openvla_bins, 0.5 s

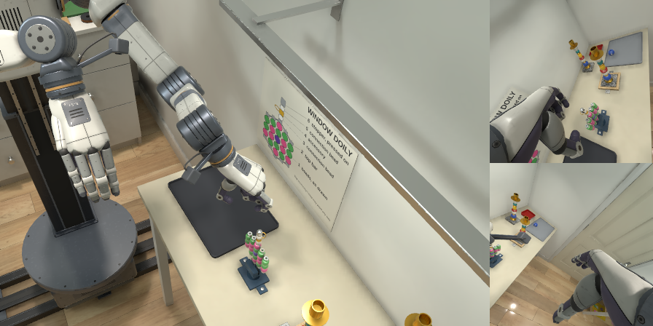R -249 7 786, -6 67 74, 47 67 -57, 96, tips 15 -12 123, 21 106 124, 4 106 125, -13 107 122, -28 104 102. L -3 98 1008, -6 67 74, -96 -25 15, 32, tips 15 -14 108, 16 -79 109, 6 -43 74, -10 -40 66, -21 -39 59. Camera 1095, 6 -67 -74

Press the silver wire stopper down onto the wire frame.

done
